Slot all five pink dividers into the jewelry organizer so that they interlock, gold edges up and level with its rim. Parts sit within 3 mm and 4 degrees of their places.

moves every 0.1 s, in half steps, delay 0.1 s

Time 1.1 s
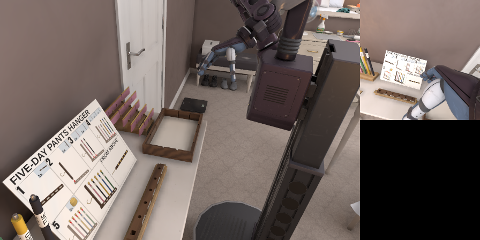C533 R531566416482588456408500539081t513490603i518589604m503590605r489590602l476588586e554517492

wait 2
Ri501500500r500491501l500498501
Rm501500500r500464495l502480506
Ri502500500m502500500r502447473l505455497
Rr502458456l506449473
Rr502481463l503469461
Rl501490471
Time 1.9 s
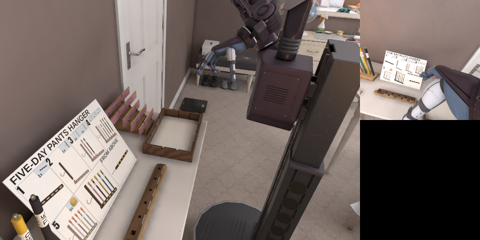C533 R531566416482588456408500539081t513490603i520589604m505590605r491536576l481542582e554517492

Rl501500489
Rr500501496l501500495
Rr500500498l501500498 B500502504
Rr500500498l500500498 B500506515
R499500497r500500499 B500511531
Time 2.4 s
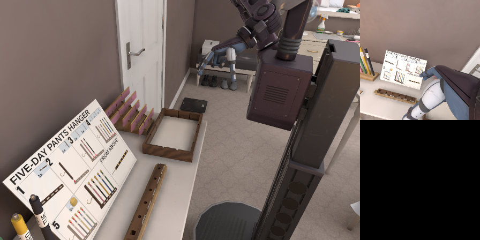C533 R531566415482588456408500538081t513489603i520589604m505590605r491534556l482532551e554517491

B500517547
Rl500501499 B499522559
B499526569
B499528574
B499529576
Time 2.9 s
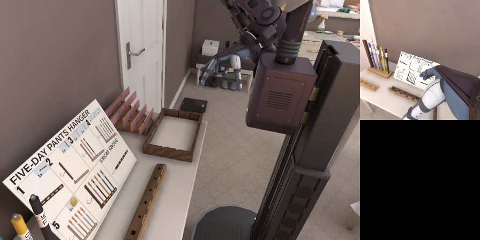C533 R533566396490588454403500522081t513489603i520589604m505590605r492534555l482533550e542517474

B499528575
B499525569
B499522560
B499518548
B500513534
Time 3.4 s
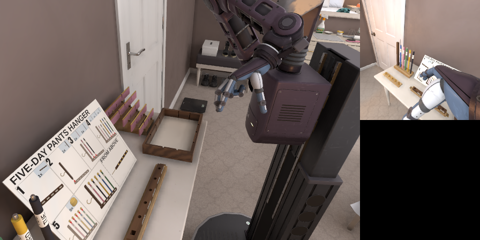C533 R541566367501588453400500497081t513489603i520589604m505590605r492534555l482533550e530517446

B500507518
B501503509
B503504515
B506510530
B508516546
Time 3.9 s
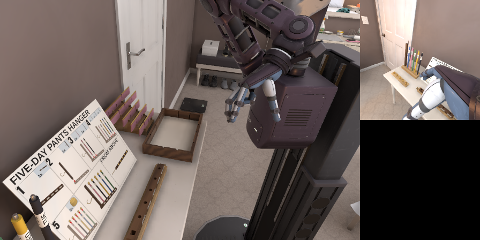C533 R545566359506588453401500488081t513489603i520589604m505590605r492534555l482533550e526517434

B510521559
B511523568
B512525574
B512526576
B512526574
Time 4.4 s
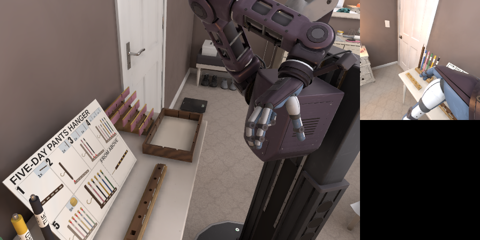C533 R553566339515588455405500469081t513489603i520589604m505590605r492534555l482533550e520517411

B511523567
B510520560
B508516548
B505511533
B503506516
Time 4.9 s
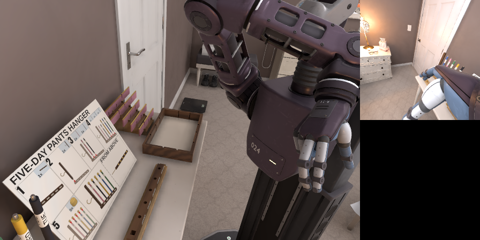C533 R567566319525588460415500448081t513489603i520589604m505590605r492534555l482533550e518517382

hold
hold
hold
hold
hold
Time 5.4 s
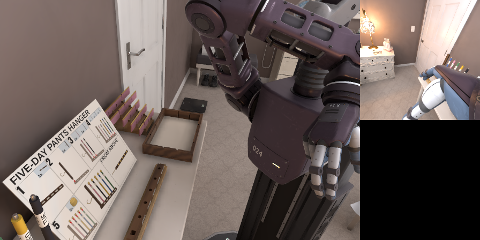C533 R569566317526588460416500445081t513489603i520589604m505590605r492534555l482533550e518517379

R486506497503508491500t500508501i500490501m500492500e494498513
R469510498506518481500t500512501i500485501m500488500e485496525
R449516500511530468500t500513501i500487500m500488500e477494539
R437520500513538460500t500512500i500489500m500488500e472496546
R425526502515546450500t500512500i500488500m500488500e469496555
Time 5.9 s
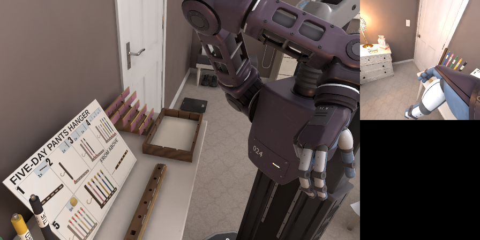C533 R564568317531586461412511454064t513501605i520575605m505579605r492534555l482533550e516516382

R420530507516550446500t500512500i500488500m500488500e459508552
R418532511516554444500t500512500i500488500m500488500e444526542
R420536513518554445500t500510500i500489500m500488500e432544532
R422540518520554446500t500510500i500495500m500490500e430552532
R429544525520552446500t500503500i500496500e433556537
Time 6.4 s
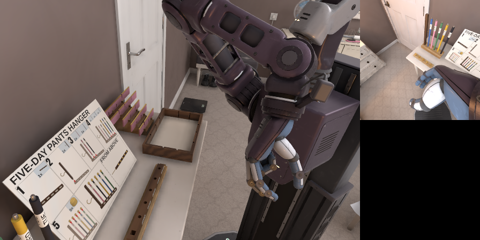C533 R546574319550574454416554495028t513518605i520557606m505560606r492534555l482533550e505520393

R433548530522554446500t500504500m500497500e435558542
R436548533522554446500t500502499i500497499m500498499e442560546
R440550535522554446500t501508498i499495499m500496499r500500499l500500499e447562550
R445552539522552446500t500502500i500501500m500499500r500501500l500499500e453564554
R452552543524552447500i500502501m500501501r500500501e456568557
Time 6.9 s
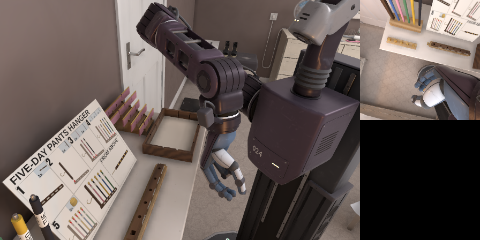C533 R528586326557556440461583540012t513527604i519551605m505552605r492534555l482533549e488537406

R456554549527552446500r500500501l500500501e461572561
R464554551527550446500m500501500e468572565
R467554554527550446500
R473552556529550446500
R477552558529550444500
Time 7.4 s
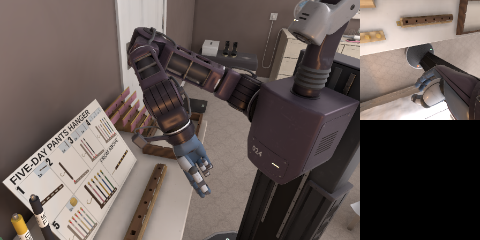C533 R519597337552546428515578560015t513526605i520554606m505553605r492534556l482533550e481551418

R484552560529548444500
R490550562529546444500
R496546564530546442500
R501542566530546441500
R506538565529544440500
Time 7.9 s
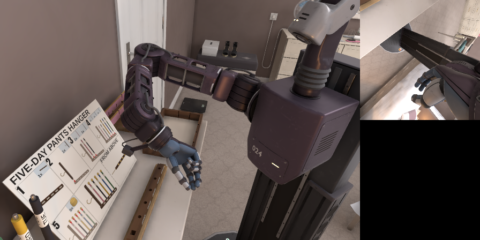C533 R514610351542542419569543558015t513526605i520554606m505553605r492534556l482533550e481566437

R508536566529544440500e535542577
R509532566529542440500
R514528566529542438500
R516522565527542437500
R518518565525542437500
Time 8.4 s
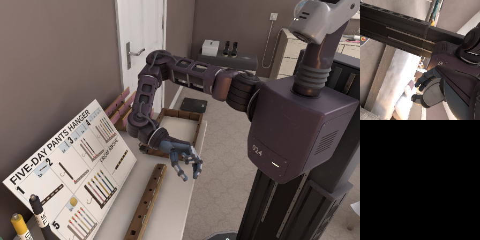C533 R515618369532543415595483527015t513526605i520554606m505553605r492534556l482533550e493578459

R518512565523542436500
R519508563523544436500
R517502563522544436500
R515498562520544435500
R513494561517544436500
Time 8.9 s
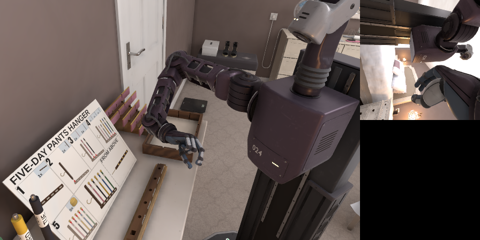C533 R519621383525544414578438491015t513526605i520554606m505553605r492534556l482533550e508581474

R509490562517548436500
R506486563517550436500
R502484564516550440500
R497482565513552441500e628460528
R490478566514554446500
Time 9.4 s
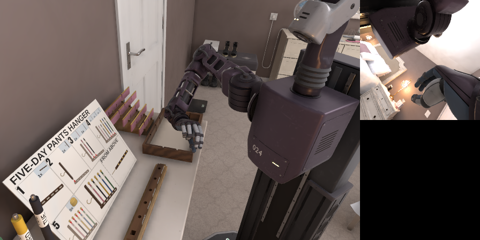C533 R520618399513546412527413459015t513526605i520554606m505553605r492534556l482533550e535576487

R485476571513558448500
R480474573516558451500
R473474575517560455500
R467474580520560458500e578406467
R461472586522560465500e546392456
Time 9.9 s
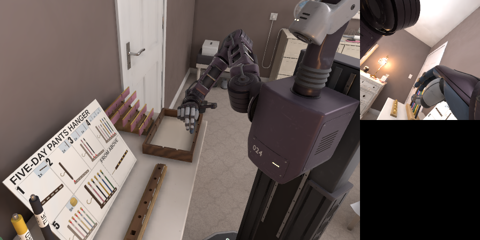C533 R516613417494555417467420450015t513526605i520554606m505553605r492534556l482533550e563560486

R456472589525558470500e509380448
R449474589528554473500e475378441
R444476587529550476500e426374431
R439478583529544482500e384382423
R434482579530540485500e355404416
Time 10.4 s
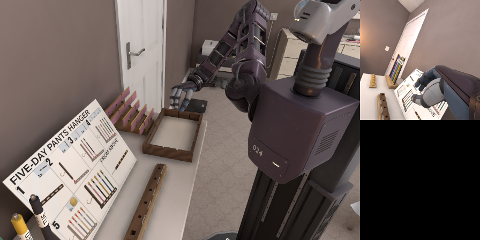C533 R505607439476574437428443461015t513526605i520554606m505553605r492534556l482533550e564532474

R427488579532536487500e356436418
R421492579531534489500e365462423
R412496580532532492500e395484442
R404504580530532491500e423500464
R398514578528530492500e441514487
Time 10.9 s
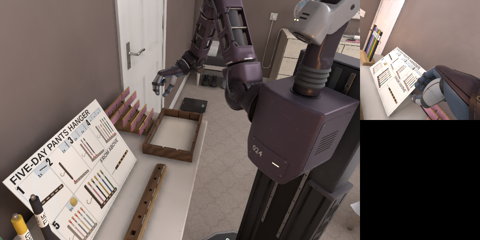C533 R487604459471590466412461473015t513526605i520554606m505553605r492534556l482533550e533517455

R395524575525530494500e443526500
R396534571521528494500e444538511
R399544569518528496500e443550519
R404556571514530496500e444562530
R413564570511532497500e446570535
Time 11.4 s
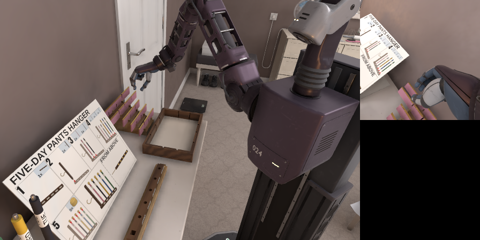C533 R463610478472596491405471488015t513526605i520554606m505553605r492534556l482533550e519523454

R426570570509534499500e454576537
R439572568506532500500e462578538
R457566559502530501500e472572535
R470554551499526502500
R483542539500520500500
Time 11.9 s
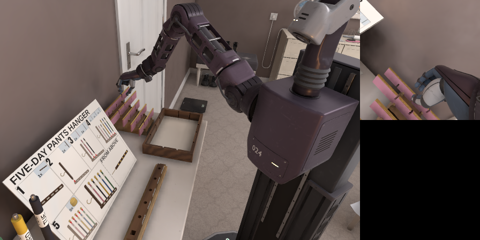C533 R446625495473596503404473511015t513526605i520554606m505553605r492534556l482533550e509539461

R489530526502514501500
R496516513
hold
hold
hold
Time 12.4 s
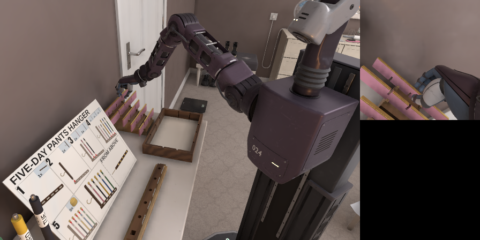C533 R443632501473596506406472521015t513526605i520554606m505553605r492534556l482533550e507546464

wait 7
R501498496
hold
hold
hold
R499512497
R497526497
R495546496
R494554498
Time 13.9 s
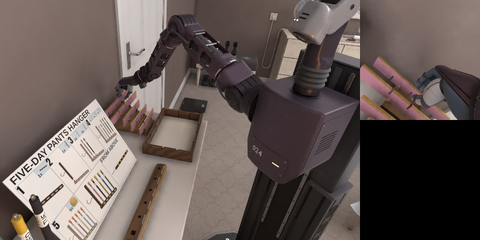C533 R443634501473596506406472520015t513526605i520554606m505553605r492534556l482533550e507547465

R496556499
R499548497
R499536497
R501526496
R501514498
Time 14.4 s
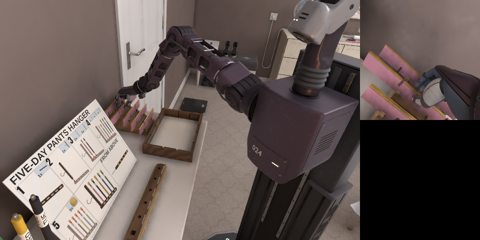C533 R442646501473596506406472520015t513526605i520554606m505553605r492534556l482533550e506557469

R501508496
R501502498
hold
hold
hold
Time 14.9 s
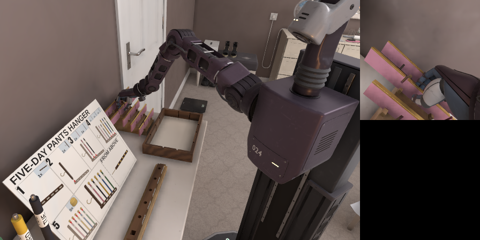C533 R442648501473596506406472520015t513526605i520554606m505553605r492534556l482533550e506559470

Rt501509499i498494498m499494497
hold
Rt501509499i499494498m499494497
Rt501509498i500494498m499495498
Rt501511497i500494498m499495498
Rt501513495i499494497m500494497
